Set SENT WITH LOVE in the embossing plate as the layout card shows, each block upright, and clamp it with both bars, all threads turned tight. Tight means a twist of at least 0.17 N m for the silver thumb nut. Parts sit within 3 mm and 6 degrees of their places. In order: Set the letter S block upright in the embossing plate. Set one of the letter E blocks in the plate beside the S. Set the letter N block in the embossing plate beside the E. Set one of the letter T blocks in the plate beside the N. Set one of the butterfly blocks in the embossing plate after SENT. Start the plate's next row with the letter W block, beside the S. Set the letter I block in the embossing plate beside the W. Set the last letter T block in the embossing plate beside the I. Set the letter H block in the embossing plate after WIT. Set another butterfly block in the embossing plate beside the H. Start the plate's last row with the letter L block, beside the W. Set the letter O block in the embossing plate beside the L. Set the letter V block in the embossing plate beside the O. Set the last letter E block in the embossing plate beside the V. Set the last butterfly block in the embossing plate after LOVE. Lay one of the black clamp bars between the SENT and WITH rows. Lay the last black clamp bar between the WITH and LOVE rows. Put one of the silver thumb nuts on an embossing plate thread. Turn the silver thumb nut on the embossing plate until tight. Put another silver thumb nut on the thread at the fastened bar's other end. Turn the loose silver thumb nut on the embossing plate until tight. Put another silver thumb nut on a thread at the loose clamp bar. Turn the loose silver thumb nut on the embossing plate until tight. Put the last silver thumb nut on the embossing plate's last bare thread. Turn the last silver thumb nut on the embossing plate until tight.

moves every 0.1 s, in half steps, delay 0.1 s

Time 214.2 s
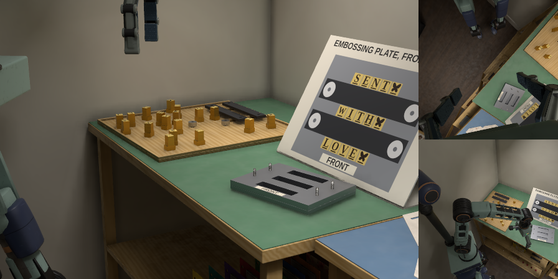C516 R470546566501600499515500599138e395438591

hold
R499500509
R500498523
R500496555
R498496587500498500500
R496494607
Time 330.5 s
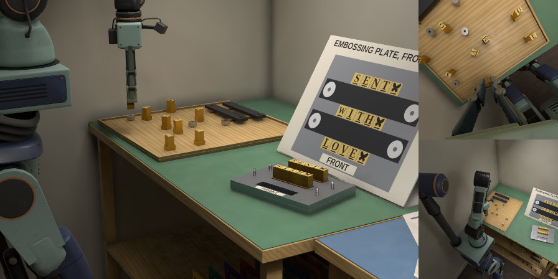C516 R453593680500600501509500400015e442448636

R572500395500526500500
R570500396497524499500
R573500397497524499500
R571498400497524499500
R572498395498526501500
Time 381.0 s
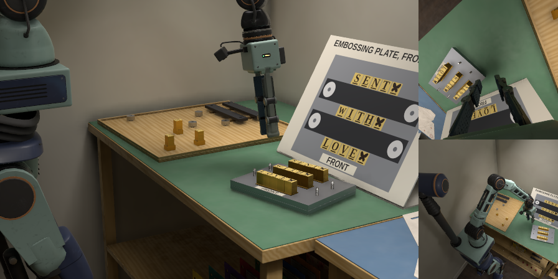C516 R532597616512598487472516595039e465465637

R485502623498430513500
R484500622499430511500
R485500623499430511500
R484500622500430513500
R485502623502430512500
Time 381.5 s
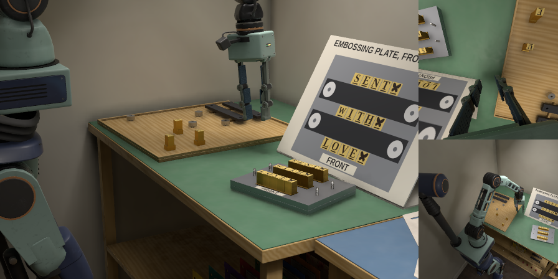C516 R527597650508599492418511556039e461465645

R485500623503430509500
R484500622503430508500
R485500623504430507500e506524530
R485502623504430507500e508530531
R486504619504430507500e512536528
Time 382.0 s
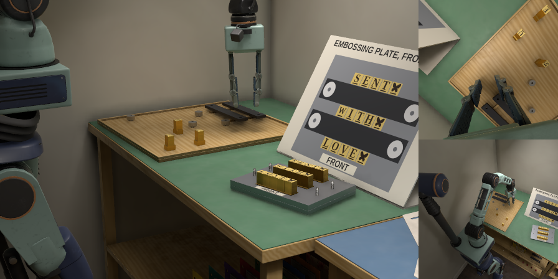C516 R523597684503600497400503492039e462470652

R487514599506442504500e513538525
R491524573505458502500
R494532544503476503500
R498532518503490501500
R499524504
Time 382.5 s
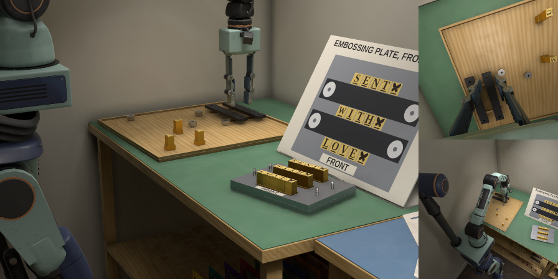C516 R520602705499600499412499453039e465480659

R500510500
hold
hold
R502500499
hold
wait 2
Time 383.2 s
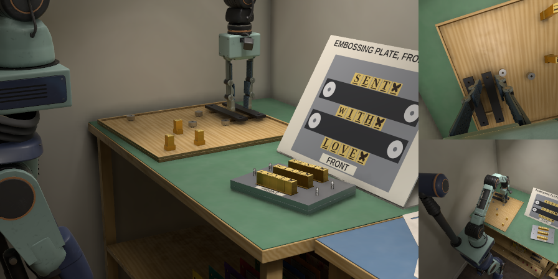C516 R520605705500600500412500452039e466482660

R502508499
R506518498
R504526499
R502530499
R500524500
R499516498
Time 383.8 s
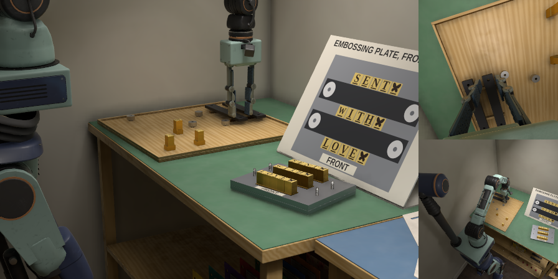C516 R521610705500600500412500452039e468485660

hold
hold
hold
R500500500500500500462
hold
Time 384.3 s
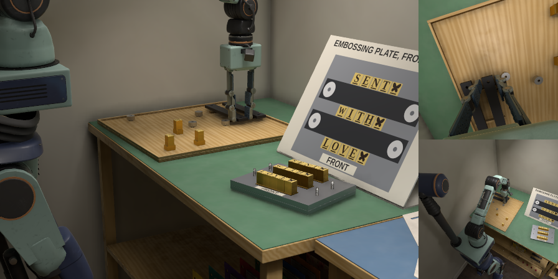C516 R521612704500600500412500452038e468487661

hold
hold
hold
hold
R501486502
R500470500
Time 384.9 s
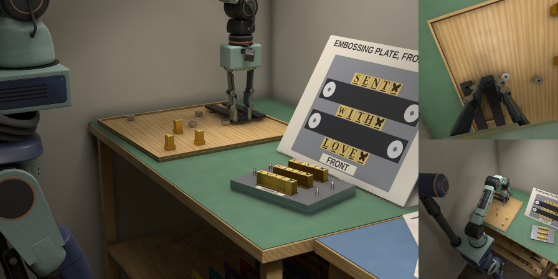C516 R521612704500600500412500452030e468487661

R501444496
R501430485
R508440455502498499500
R515468419502494499500
R520486392504494499500
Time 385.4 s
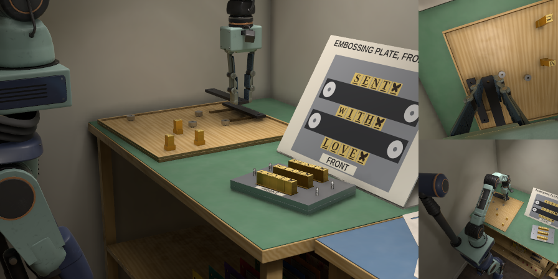C516 R522599700501600500412501452030e465477656

R523494376504494499500
R525498373504494499500
R526500371501494497500
R528500372501494497500
R527500375503494497500e510488429
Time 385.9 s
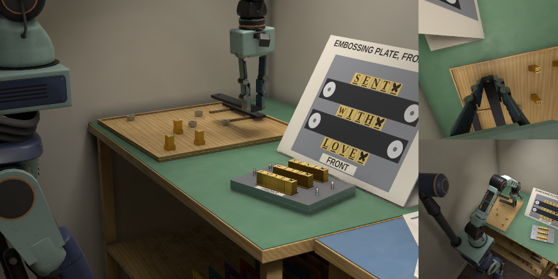C516 R528597667503600503416504446030e468468635

R530500376503494497500
R531500375503494497500
R533500375503492497500
R533498375503492497500
R536498376503494497500
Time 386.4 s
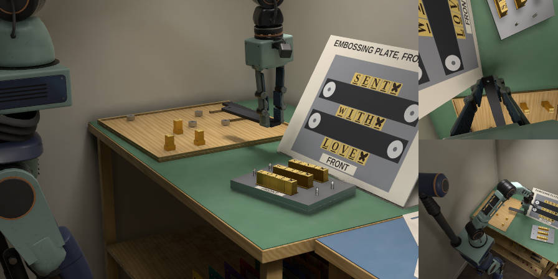C516 R537597633506600506420508441030e471467614

R538500377502494495500
R540500375502494495500
R539500379502494495500
R540500376502494495500
R541502378502494495500e508542436
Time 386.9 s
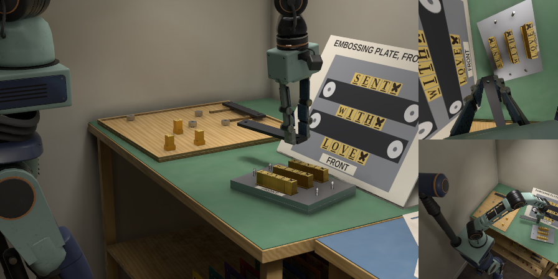C516 R548597599509599509424513436030e473473593

R542504380503494497500
R540510395503494497500
R532518419501496496500
R520524447501498496500
R509520476
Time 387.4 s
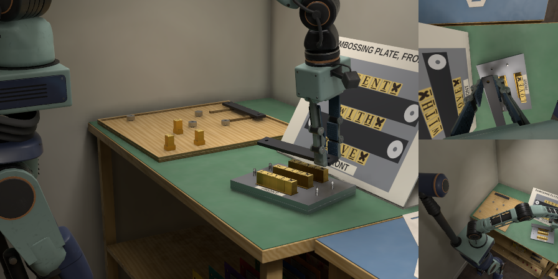C516 R558599569511599512428516433030e475487577

R504512492
hold
hold
hold
hold
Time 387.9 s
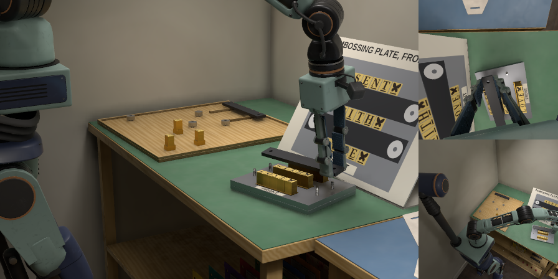C516 R559602566512599512428517432030e476490575

hold
R497504499
R497508497
R499508496
R499506498
R497506499
R497506497
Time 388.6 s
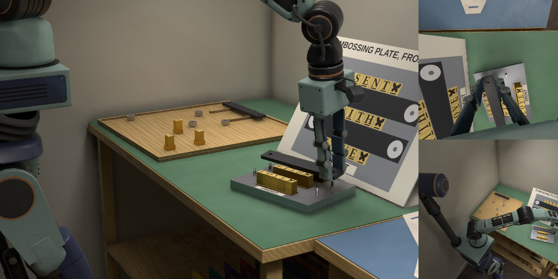C516 R559604566512599512428517432030e476491575

R499504498496500506500
R501504502491500511500
R504506505486500515500
R506508504484500516500
R503508503487500513500
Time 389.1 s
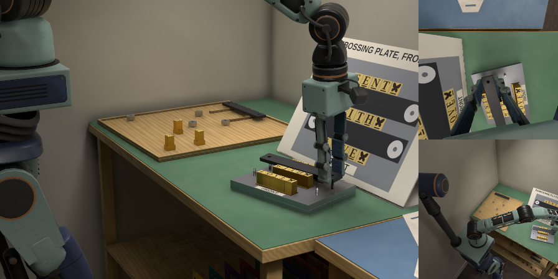C516 R559606566506600506427509432030e480494579

R501510502494500506500
hold
R500502500
R500500500500500500500
hold
hold
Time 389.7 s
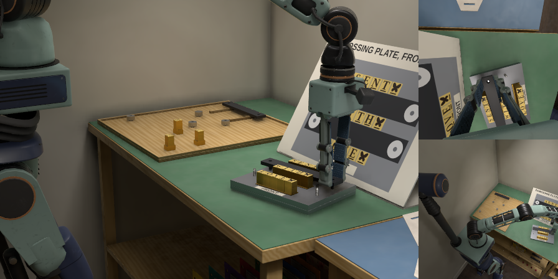C516 R559608566500600500427500432030e483498583

R500506500
R500512500
R500514500
R500510500
hold
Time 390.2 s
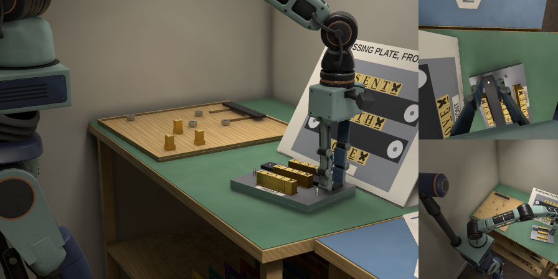C516 R560610566500600500427500432030e483500583

hold
R500502500500500500510
R500502500500500500505
hold
hold
hold
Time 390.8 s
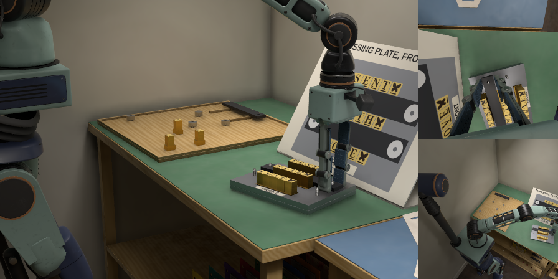C516 R560611566500600500427500432035e484500583

hold
R500486500
R498470501
R496448508
R487440519500500500503
R470450548500502500500
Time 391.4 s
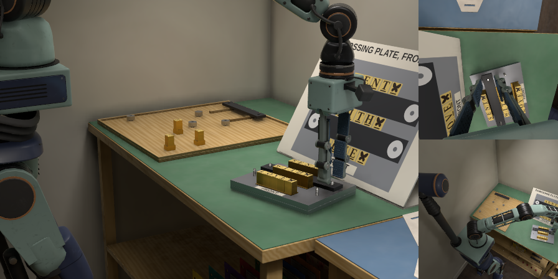C516 R559605567500600500427500432035e482496584

R449472579501506502500
R439488601501506502500
R441496611500506500500
R443500619500506500500
R448500619501506502500
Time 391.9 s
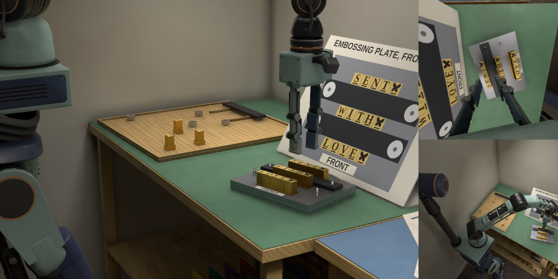C516 R546597588501600500424500435038e475476594

R453500617501506502500e488468570
R459500622501506502500
R465498628501506502500
R472500624501506502500
R477500624501506502500
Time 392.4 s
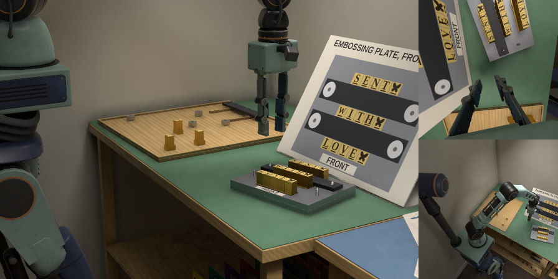C516 R534597622500600500421500439038e471467612

R481500629500506500500
R487500629500506500500
R491502628500506500500
R495502628501506502500
R501500633502506499500
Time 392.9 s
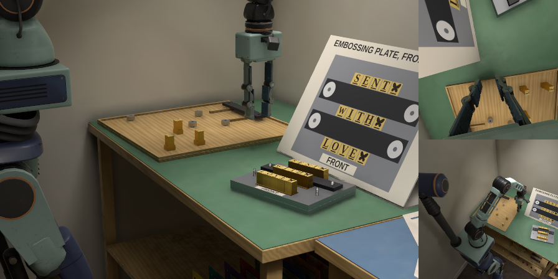C516 R529597656500600499417500444038e470468631

R504500630502506499500
R508500628500506500500
R513500626500506500500
R516502628502506499500
R516512609501504497500
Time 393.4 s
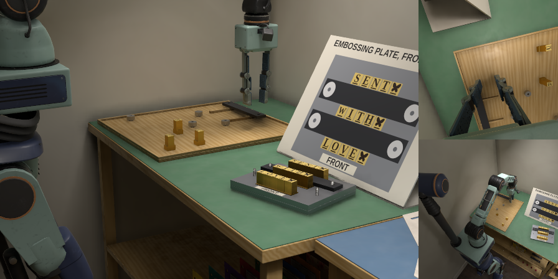C516 R530597692499600499414499449038e470479650

R513522587501504497500
R510530554
R506532525
R503524508
R501514502
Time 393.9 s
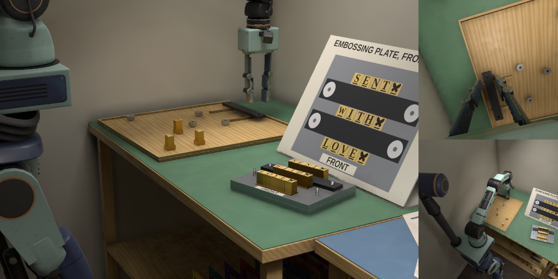C516 R533603712500600499412499452038e472495662

hold
hold
hold
hold
hold
R501508497
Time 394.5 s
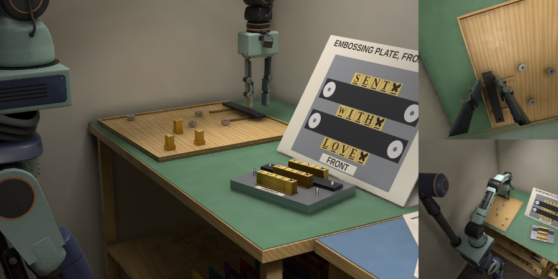C516 R533605712500600500413500452038e472496662

R503518497500502500500
R503526497
R502530499
R500524500
R500516500
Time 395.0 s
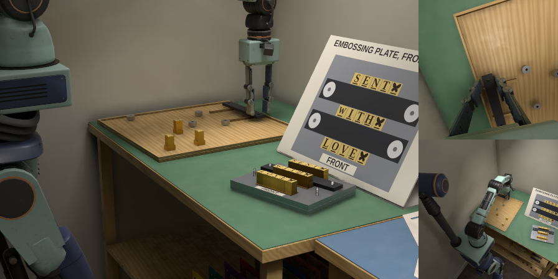C516 R533610712500600500412500452038e473499662

R500506500
hold
R500500500500500500462
R500500500
hold
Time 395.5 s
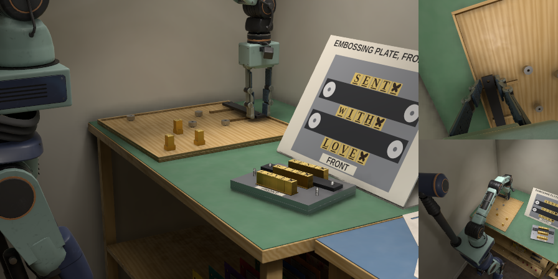C516 R533612712500600500412500452036e474500662

hold
hold
hold
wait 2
R500488500
R500470500
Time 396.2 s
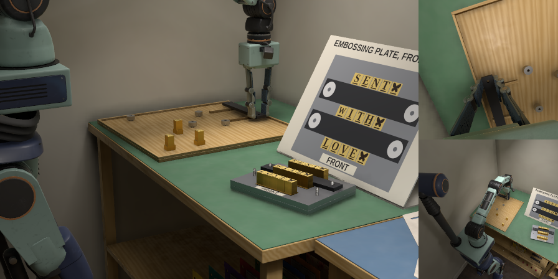C516 R533612711500600500412500452030e474500662

R499444498
R500432487
R498442456502498499500e491438473
R496464421502496499500e492430456
R494482390502494499500
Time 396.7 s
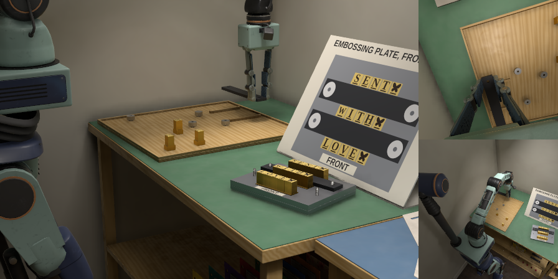C516 R533598705501600500413501451030e471489659

R495494379504494499500
R497500372504494499500
R499500372502494499500
R500500371502494499500
R501498373502496499500
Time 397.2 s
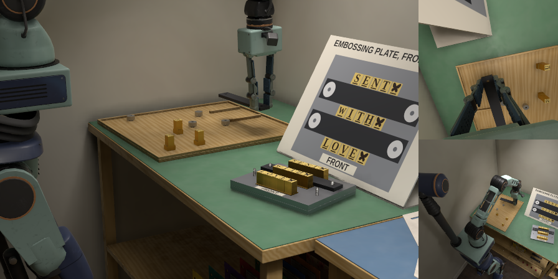C516 R533597672503600503416505446030e470472639

R504498370501496497500
R507498373503494497500
R508500375503494497500
R509500372501494497500
R512500375504494499500
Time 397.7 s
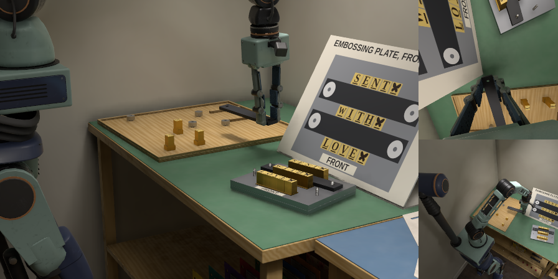C516 R535597636506600506419509442030e470466618

R515500377503494497500e498502425
R518500371503494497500e496506427
R519500375503494497500e496512425
R521500375501496497500
R524500371501496496500
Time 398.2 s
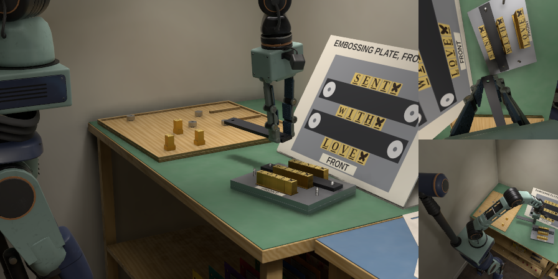C516 R539597602508599509423512438030e469467597

R526500377502494495500
R530500376502494495500
R530504378503494497500
R528510391503496497500
R523518414501496496500
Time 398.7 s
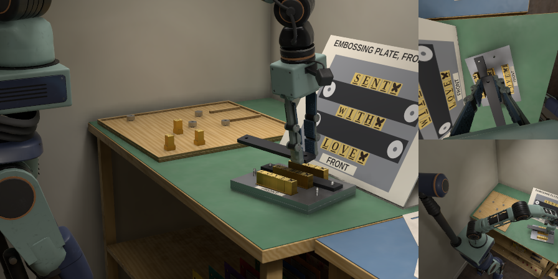C516 R547598569511599512427516434030e469477577

R517522439
R509518471
R504510492
hold
hold
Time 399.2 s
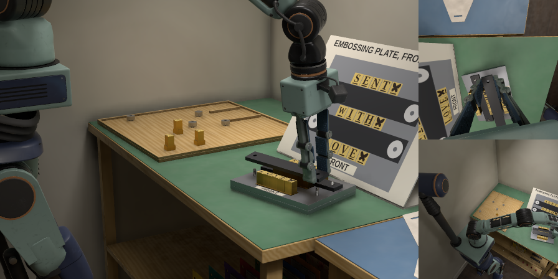C516 R550602557512599512428517433030e470486569

hold
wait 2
R500504500
R500508500
R500510500
R500508500
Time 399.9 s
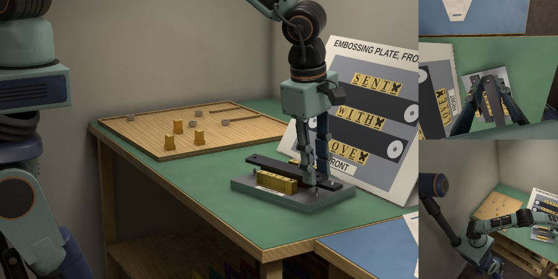C516 R550603558512599512428517433030e471486569

R497506499
R497504497
R497504499496500506500
R500504500491500510500
R503506503486500515500
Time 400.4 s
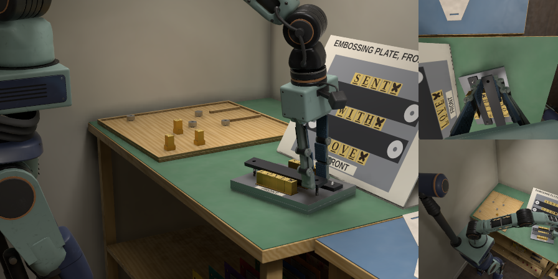C516 R550605557510599510428514432030e471487570

R506508504485500518500
R505510502487500513500
R503510501494500506500
hold
R500502500500500500500
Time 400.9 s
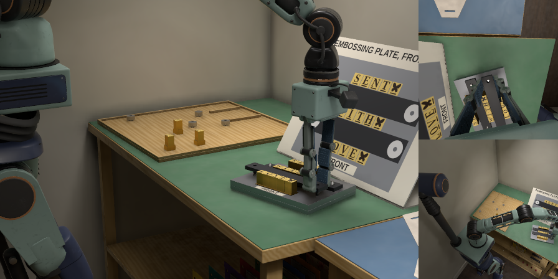C516 R551608558500600500427500432030e478492578

hold
hold
R500506500
R500512500
R500514500
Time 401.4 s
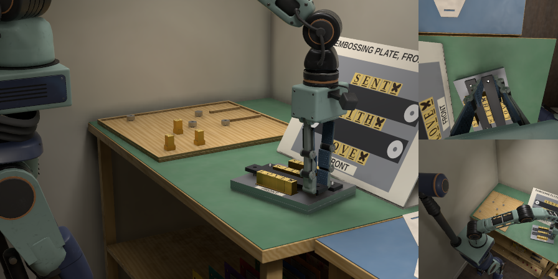C516 R551609558500600500427500432030e478492578

R500510500
R500506500
hold
hold
R500500500500500500510
R500500500500500500505
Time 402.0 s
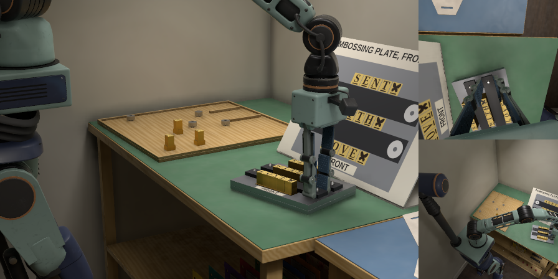C516 R551610558500600500427500432030e479494577

hold
hold
hold
hold
R500488500
R499472503
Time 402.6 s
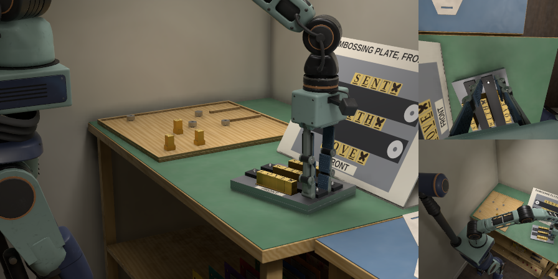C516 R551610558500600500427500432035e479494577

R496452508
R494442521500498500497
R485454554
R473476589501496502500
R468492612501494502500
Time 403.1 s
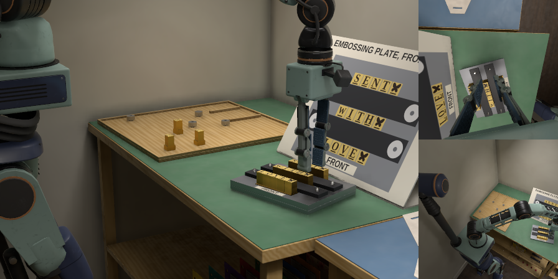C516 R548599566500600500428500431032e475484581

R467496619500494500500
R464500624500494500500e493458566
R464500624501494502500
R466500624501494502500
R466498624501492502500
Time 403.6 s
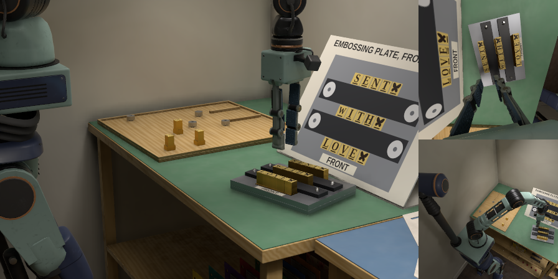C516 R539598599500600500432500427032e473471597

R464500624501492502500
R464500624500494500500
R465500622500494500500
R465500626502494499500
R466500624501494502500
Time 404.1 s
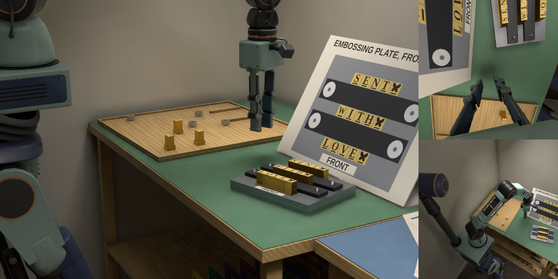C516 R529598633500600499437500422032e470466614

R467498621501494502500
R466500624500492500500
R465500622500494500500
R465500626502494499500e488508570
R465500622502494499500e487512568
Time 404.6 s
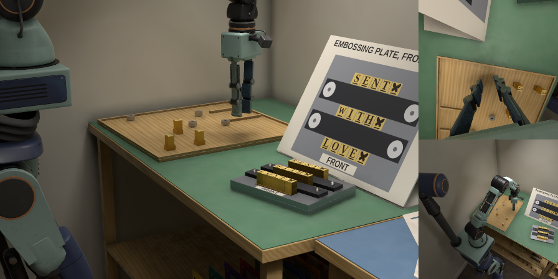C516 R519598667500600499442499419032e468466631

R467500621500492500500e488516565
R469504614501494502500e492522562
R476514591502496499500
R481528561502496499500
R490534533
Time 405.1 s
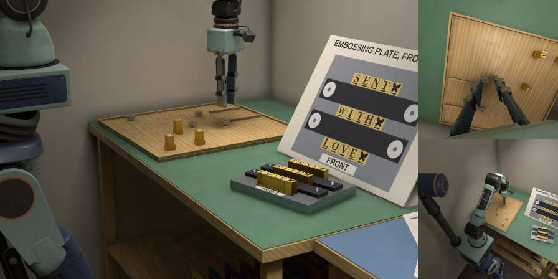C516 R511600696500600500446500416032e465471649

R498534511
R501524502
R500514500
hold
hold
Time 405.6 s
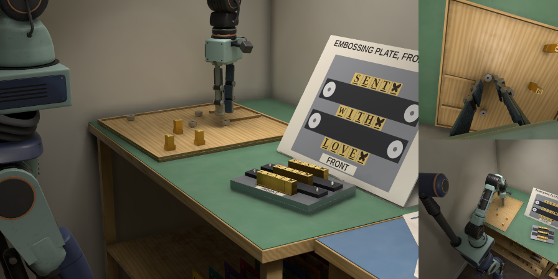C516 R510607699500600500447500415032e466476653

hold
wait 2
R502508499
R504518499
R504526499
R502528499
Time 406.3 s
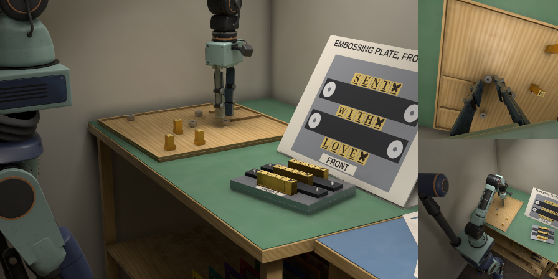C516 R510609698500600500447500415032e467477653

R500526500
R500516500
R500508500
hold
hold
